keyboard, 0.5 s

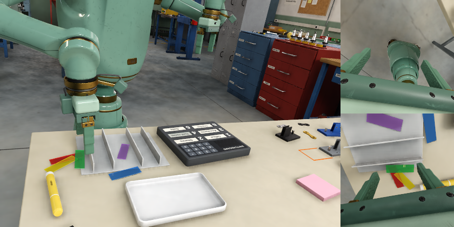R -161 323 563, 5 100 6, 47 3 -88, 82. L 162 155 1101, 0 100 0, -52 0 -85, 110. Camera 381, 5 38 92, 99 -14 0

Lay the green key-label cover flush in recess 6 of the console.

R> a12 f4 s10 i3 e11 l4
